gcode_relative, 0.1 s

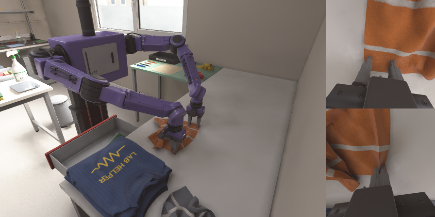R 578 11 803, 1 0 -100, 100 7 1, 3. L 546 264 794, 0 0 -100, -99 -17 0, 40. Base. Camera 935 -549 1416, -52 69 -50, 79 61 0

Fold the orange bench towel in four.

T1 G91 G1 X0.0 Y0.0 Z0.0 A0.0 B0.0 C0.0 S0.5
